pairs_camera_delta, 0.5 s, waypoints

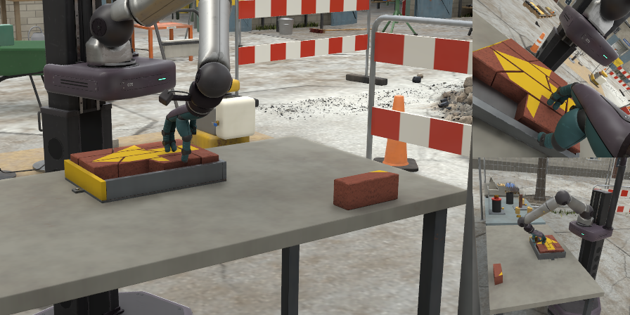R -138 -15 1857, -8 92 37, -53 -36 77, 52, tips 15 13 125, 23 81 126, 7 79 125, -10 40 66, -22 39 59. Base. Camera 1340, 0 -97 -25

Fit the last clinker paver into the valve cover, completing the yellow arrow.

position x=+0 y=-36 z=-9 rotation rx=-0.7 ry=+14.0 rz=+3.5 grip=+5 thumb thumb_x=+0 thumb_y=-3 thumb_z=+0 index index_x=+0 index_y=+2 index_z=+0 middle middle_x=+0 middle_y=+4 middle_z=+1 ring ring_x=+0 ring_y=+0 ring_z=+0 little little_x=+0 little_y=+0 little_z=+0 | base forward=+0 left=+0 turn_left=+0.0
